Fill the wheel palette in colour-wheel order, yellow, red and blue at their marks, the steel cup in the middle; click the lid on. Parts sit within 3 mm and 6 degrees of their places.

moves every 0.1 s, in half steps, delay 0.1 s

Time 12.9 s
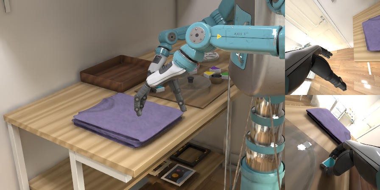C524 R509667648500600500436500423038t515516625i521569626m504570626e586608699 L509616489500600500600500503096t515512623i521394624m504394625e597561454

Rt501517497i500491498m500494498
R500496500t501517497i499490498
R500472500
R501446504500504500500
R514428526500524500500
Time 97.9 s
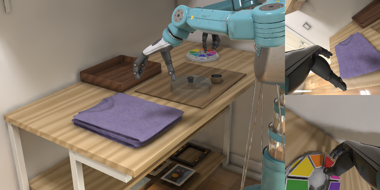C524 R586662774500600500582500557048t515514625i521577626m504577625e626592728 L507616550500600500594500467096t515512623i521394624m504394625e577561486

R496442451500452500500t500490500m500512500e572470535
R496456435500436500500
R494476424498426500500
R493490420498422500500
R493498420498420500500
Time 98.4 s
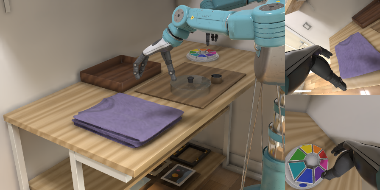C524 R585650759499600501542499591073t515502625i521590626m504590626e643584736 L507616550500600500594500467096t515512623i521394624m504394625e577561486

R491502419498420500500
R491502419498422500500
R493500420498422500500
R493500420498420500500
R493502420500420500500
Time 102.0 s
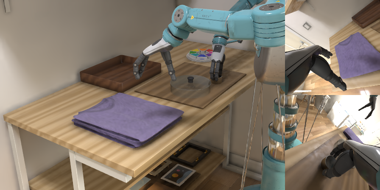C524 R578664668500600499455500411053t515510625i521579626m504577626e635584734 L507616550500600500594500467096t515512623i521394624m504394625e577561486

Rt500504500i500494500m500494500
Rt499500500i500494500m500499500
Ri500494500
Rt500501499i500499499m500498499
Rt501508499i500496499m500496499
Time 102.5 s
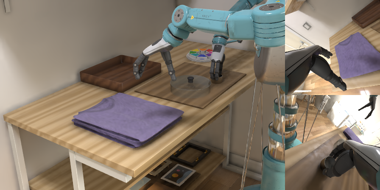C524 R578664668500600499454500411046t515511625i521571626m504573626e635584734 L507616550500600500594500467096t515512623i521394624m504394625e577561486

Rt501515498i500493498m500494498
Rt501518498i499490498m500494498
R500496500m500494498
R500472500t501518498i499489498m500493498
R499446504
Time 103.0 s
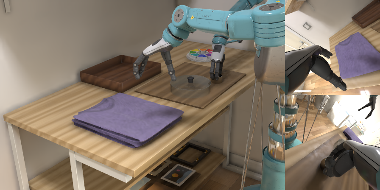C524 R578664668500600499454500411042t515513624i521570625m504571625e635584734 L507616550500600500594500467096t515512623i521394624m504394625e577561486

R499430529502508500500
R497428559500516500500
R498450590498524500500
R497476609500528500500
R495492616500530500500
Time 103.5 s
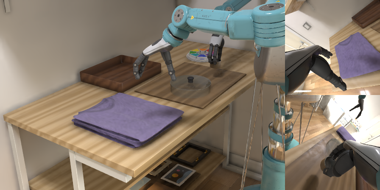C524 R578648680500600499445499416042t515514624i521570625m504571625e644574740 L507616550500600500594500467096t515512623i521394624m504394625e577561486

R495498618500530500500
R497500619500530500500
R497500619500530498500
R497500619502532499500
R497500619502532500500
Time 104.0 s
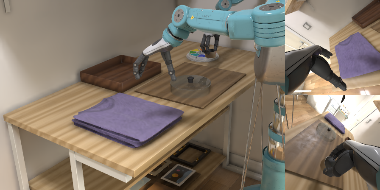C524 R576647712500600499424500435042t515514624i521570625m504571625e655567741 L507616550500600500594500467096t515512623i521394624m504394625e577561486

R497500619500530500500
R497500619500530500500
R497502619502530500500e489498501
R495504616502530500500
R494514612502530500500
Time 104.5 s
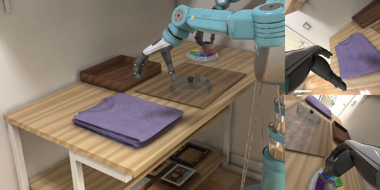C524 R575647744500600499409500459042t515514624i521570625m504571625e656566741 L507616550500600500594500467096t515512623i521394624m504394625e577561486

R497530600502528500500
R498544564502518500500
R500550525
R501536504
R500516500
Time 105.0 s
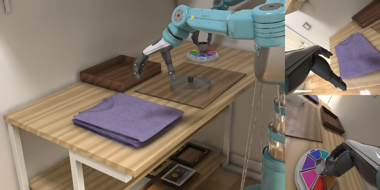C524 R574656765499600499403499478042t515514624i521570625m504571625e649573740 L507616550500600500594500467096t515512623i521394624m504394625e577561486

hold
R500502500
hold
hold
hold
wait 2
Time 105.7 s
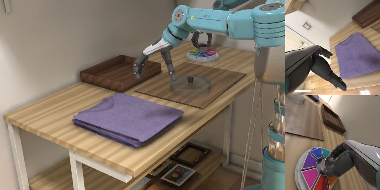C524 R574658765499600500403499478042t515514624i521570625m504571625e648574740 L507616550500600500594500467096t515512623i521394624m504394625e577561486

R500498498
R499498496500500502500
R499502496499500504500
R501506496499500506500
R501508496498500508500
R502508499498500510500
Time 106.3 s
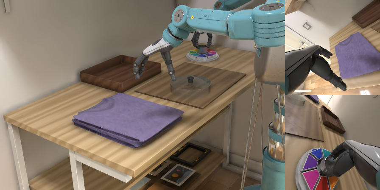C524 R574658764496600499403496478042t515514624i521570625m504571625e649575739 L507616550500600500594500467096t515512623i521394624m504394625e577561486

R502510500
R502510500
R500508500
R500508500
R502508500
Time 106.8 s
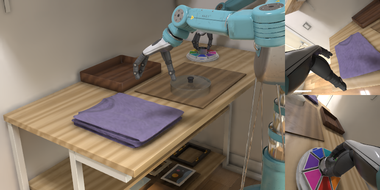C524 R574661764493600498403492478042t515514624i521570625m504571625e649577739 L507616550500600500594500467096t515512623i521394624m504394625e577561486

R504506501
R504504501
R502504500500500498500
R498508500502500492500
R494508499503500488500
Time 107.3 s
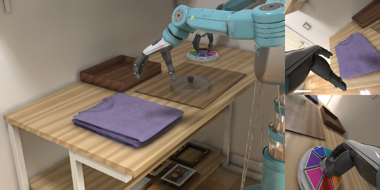C524 R575663764494600498403494478042t515514624i521570625m504571625e649578738 L507616550500600500594500467096t515512623i521394624m504394625e577561486

R494506499502500490500
R496502499501500494500
hold
hold
hold
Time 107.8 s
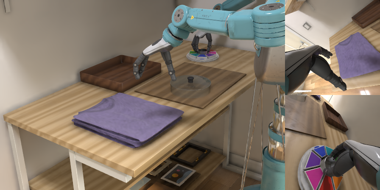C524 R574664764500600500403500477042t515514624i521570626m504571625e646578738 L507616550500600500594500467096t515512623i521394624m504394625e577561486

hold
Rt501513499i500492498m500495499
R500498500t500504500i500497500m500498500
Rt500499500i500501500m500501500
R500496502t500499500i500502500
R500494500t500499500i500502500m500502500
R500490500t500498500i500502500m500503500
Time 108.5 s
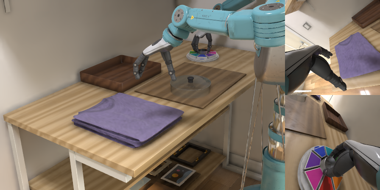C524 R574663764500600500403500477046t515511625i521572626m504573626e646578738 L507616550500600500594500467096t515512623i521394624m504394625e577561486

R500470498t500495500i500507500m500507500
R498448491t500491500i500514500m500513500
R490442458t500488500i500518500m500516500
R481452421t500493500e531454510
R474470399t500498499e515464508
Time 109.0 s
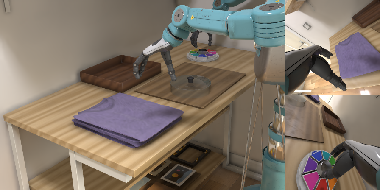C524 R573654760500600500403500478068t515503625i521586626m504586626e651571740 L507616550500600500594500467096t515512623i521394624m504394625e577561486

R470486389t500502500
R470494383
R472498384
R472498384
R472498384
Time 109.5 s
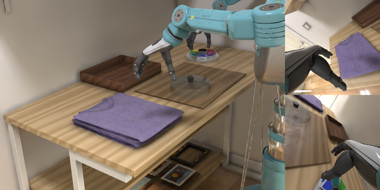C524 R566650731500600500403500477076t515501625i521592626m504592626e651566742 L507616550500600500594500467096t515512623i521394624m504394625e577561486

R471498385
R471500385
R469498387
R469498387
R471498385
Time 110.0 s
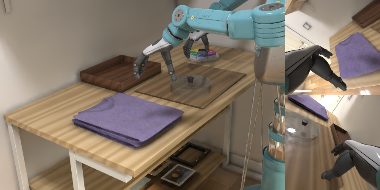C524 R559649699500600500403500477076t515501625i521592626m504592626e640574739 L507616550500600500594500467096t515512623i521394624m504394625e577561486

R471500385e430544468
R471498385e426544459
R471498385e424544450
R473498386e425544444
R474500392e429540439
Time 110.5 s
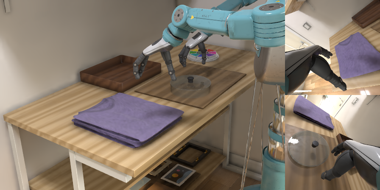C524 R551649668500600500403500478076t515501625i521592626m504592626e622587729 L507616550500600500594500467096t515512623i521394624m504394625e577561486

R478500414e444530445
R485498438e461518457
R492500467e481510477
R497500489e494504492
hold
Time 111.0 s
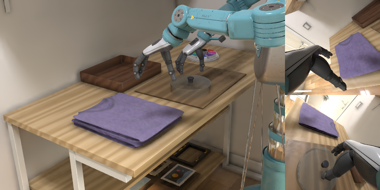C524 R546649648500600500403500478076t515501625i521592626m504592626e608594716 L507616550500600500594500467096t515512623i521394624m504394625e577561486

hold
hold
R500520500t500504500i500496500m500495500
R500538502t500510500i500491500m500489500
R500544502t500511500i500490500m500488500
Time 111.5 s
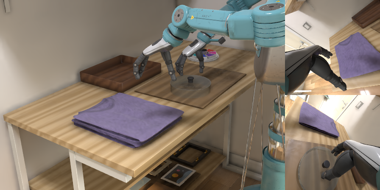C524 R546651648500600500403500478071t515503625i521590626m504589626e609595716 L507616550500600500594500467096t515512623i521394624m504394625e577561486

R500538500t500510500i500490500m500488500
R500526500t500509500i500489500m500487500
R500516500t500509500i500488500m500487500
R500508500t500509500i500487500m500487500
Rt500510500i500486500m500487500
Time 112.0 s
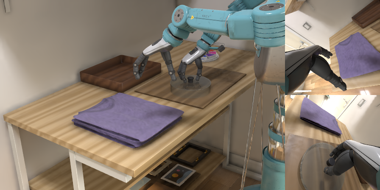C524 R546659648500600500403500477036t515519625i521572626m504568626e610598714 L507616550500600500594500467096t515512623i521394624m504394625e577561486

Rt500511499i500486499m500494499
Rt500512499i500492499m500494499
Rt500504500i500498499m500498499
Rt501508498i499494498m500494498
Rt502517494i499487495m501491496
Rt503524491i499483493m501489495
hold
Rt502524491i499484494m500488495
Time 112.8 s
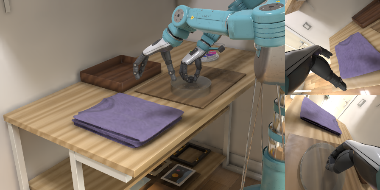C524 R546659648500600500403500477014t515530624i521558625m504559625e611598714 L507616550500600500594500467096t515512623i521394624m504394625e577561486

R500494500
R500470500
R502442507e491470518
R510426535e508454543
R519428571e533446564
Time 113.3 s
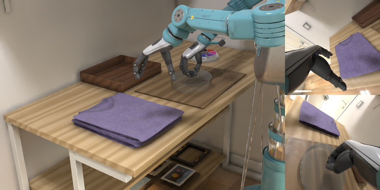C524 R547651649500600500403500477013t516530624i521558625m503559626e610596716 L507616550500600500594500467096t515512623i521394624m504394625e577561486

R526452601500498500500e562444573
R530478617e581446570
R533494622500498500500e588448561
R533498622500496500500
R531500623
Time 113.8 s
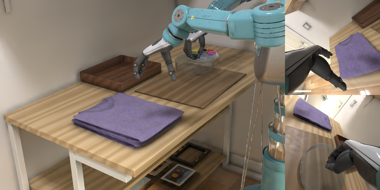C524 R554642678499600500403499476013t516530624i521558625m503559626e626581733 L507616550500600500594500467096t515512623i521394624m504394625e577561486

R531500623500498498500
R533500624500498498500
R533498624500498500500t500523492i499483493
R533498624500498500500
R533500622
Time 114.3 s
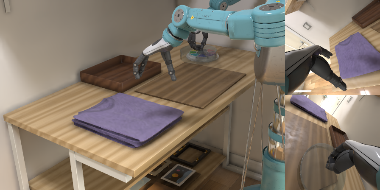C524 R562642712500600500404500473013t516530624i522557625m503559626e647569741 L507616550500600500594500467096t515512623i521394624m504394625e577561486

R531500621500498500500
R531500621500496498500
R533500622
R533500622502496500500
R532510619
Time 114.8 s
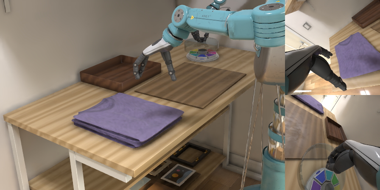C524 R570643745501600500404500472013t515530624i522557625m503559626e656564742 L507616550500600500594500467096t515512623i521394624m504394625e577561486

R528522608500498500500
R519540571500498500500e468524498
R508550533
R501536511
R501516502
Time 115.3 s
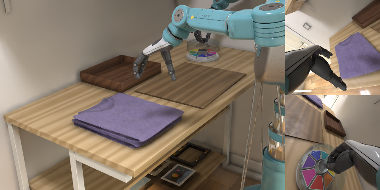C524 R575651765500600499405500470013t515530624i522557625m503559626e650569741 L507616550500600500594500467096t515512623i521394624m504394625e577561486

R500502500
hold
hold
hold
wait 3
R500500500499500504500m502488494
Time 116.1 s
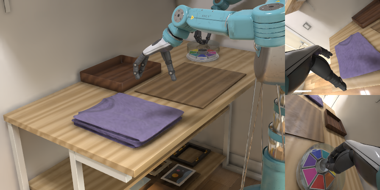C524 R575652765500600500405500470013t515530624i522557625m503559626e649571741 L507616550500600500594500467096t515512623i521394624m504394625e577561486

R500498500496500509500
R502498500495500513500
R502500500495500513500
R502502500495500511500
R500506500
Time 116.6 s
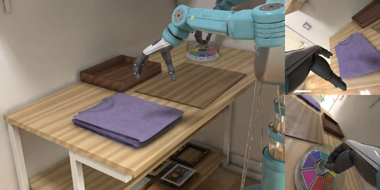C524 R575652765491599496405490470013t515530624i522556625m504559626e651572740 L507616550500600500594500467096t515512623i521394624m504394625e577561486

R500508500
R498508500
R500510500
R500510500
R500508500
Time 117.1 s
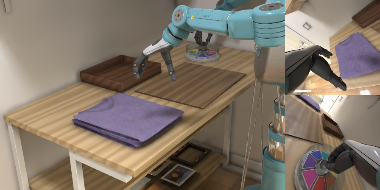C524 R575655765489599495405488470013t515530624i522556625m504559626e650574740 L507616550500600500594500467096t515512623i521394624m504394625e577561486

R500508500
R500510500
R502514499
R502516499
R500500502
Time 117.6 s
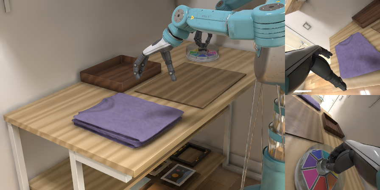C524 R575657765490599495405489470013t515530624i522558625m504560626e649575739 L507616549500600500594500467096t515512623i521394624m504394625e577561486

R502496500
hold
hold
hold
Rt502522492m501486493
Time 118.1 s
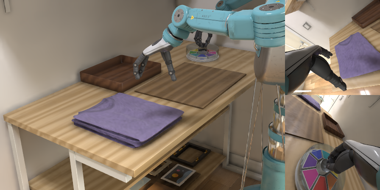C524 R575656765490599495405489470013t515531624i522557625m504560626e649575739 L507616550500600500594500467096t515512623i521394624m504394625e577561486

hold
R502500500
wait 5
R500496500
R500494500
R500494500
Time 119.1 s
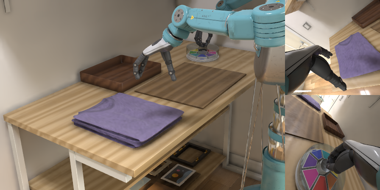C524 R575656765490599495405489470013t515530624i522557625m504559626e649575739 L507616550500600500594500467096t515512623i521394624m504394625e577561486

Rt503523492
hold
hold
hold
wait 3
R499500498502500499500
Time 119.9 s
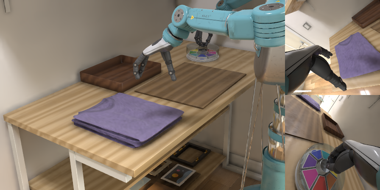C524 R575656765489599495405488470013t515530624i522557625m504559626e650575740 L507616550500600500594500467096t515512623i521394624m504394625e577561486

R499502498503500495500
R498502500504500491500
R496502499504500491500
R496504499504500493500
R498506500
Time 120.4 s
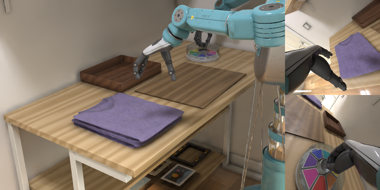C524 R575656765495600498405494470013t515530624i522557625m504559626e649574740 L507616550500600500594500467096t515512623i521394624m504394625e577561486

R500506500
R502506500
R500506500
R500508500
R500506500
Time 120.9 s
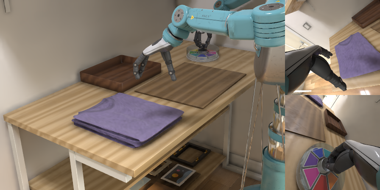C524 R575658765496600499405496470013t515530624i522557625m504559626e648575739 L507616550500600500594500467096t515512623i521394624m504394625e577561486

hold
hold
R500508500
R500512500
R500518500
R500524500
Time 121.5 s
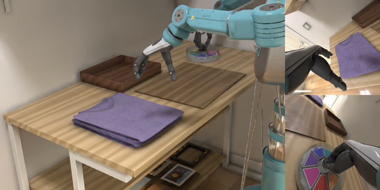C524 R575659765496600499405496470013t516530624i522557625m504559626e647576739 L507616549500600500594500467096t515512623i521394624m504394625e577561486

R500526498t502524492m501489496
R500528500
hold
hold
R500520498
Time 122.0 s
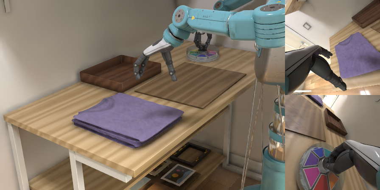C524 R575659765496600499405496470013t516530624i522556625m504559626e646576739 L507616549500600500594500467096t515512623i521394624m504394625e577561486

R500512498
R500504498
R500498498
R500496500
hold
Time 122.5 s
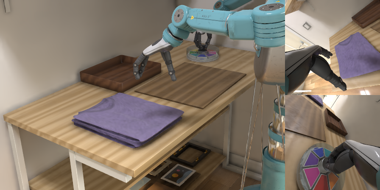C524 R575659765496600499405496470013t516530624i522556625m504559626e647576739 L507616550500600500594500467096t515512623i521394624m504394625e577561486

hold
R500494500
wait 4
R500496500t501513496i499492497m500494497
R500498500t499500500i500499500m500499500
R500500500t500499500i500501500m500501500
R500502500t500499500i500501500m500502500
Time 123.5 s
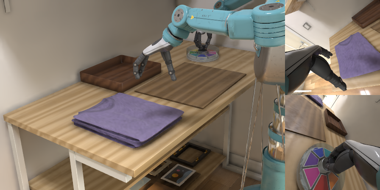C524 R575659765496600499405496470014t516529624i523557625m504559626e647576739 L507616550500600500594500467096t515512623i521394624m504394625e577561486

Rt500499500i500502500m500502500
Rt500498500i500502500m500503500
R500500500t500491500i500512499m500510499
R500494498t499484500i499517500m500515499
R500474498500500498500t499480499i499519500m500516499
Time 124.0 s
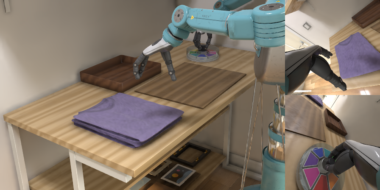C524 R575659765496600499405496470028t516523624i523565625m504567626e647576739 L507616550500600500594500467096t515512623i521394624m504394625e577561486

R502450499t500483500i499518501m500517500
R510424492500500498500t500484500i499517500m500517500
R521410483501500496500t500487501i499516500m500516500
R539416467t500492500
R555432454499500498500t500498500
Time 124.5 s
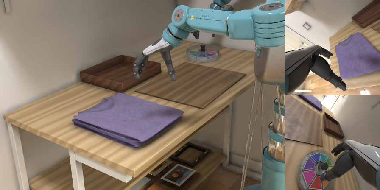C524 R578641762498600500405499470082t515497625i521594626m504594626e656566741 L507616550500600500594500467096t515512623i521394624m504394625e577561486

R552454455499498498500t500501500
R537472466499498498500
R519488482499500498500
hold
R500500498
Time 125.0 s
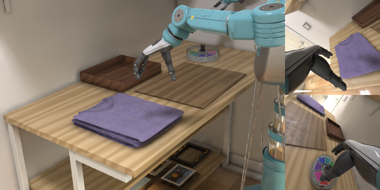C524 R588632754500600500405500470085t515497625i521597626m504596626e670555740 L507616550500600500594500467096t515512623i521394624m504394625e577561486

R500500500
hold
hold
hold
hold
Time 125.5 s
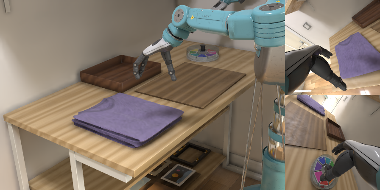C524 R588632754500600500405500470085t515497625i521597626m504596626e670555740 L507616550500600500594500467096t515512623i521394624m504394625e577561486

hold
hold
